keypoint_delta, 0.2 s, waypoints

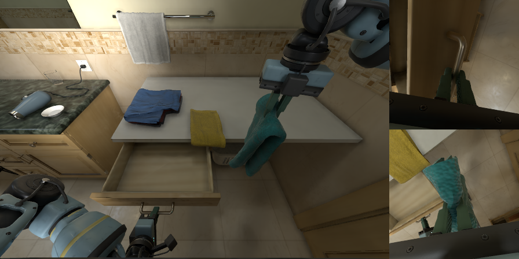R 202 215 268, 0 100 0, 94 0 -34, 10. L -145 569 117, 0 63 77, -1 77 -63, 11. Base. Head 0 46. Camera 1258, 0 72 70, 100 0 0

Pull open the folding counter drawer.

R500499499505501499496501502 L500499489502493505502510491 B500500500
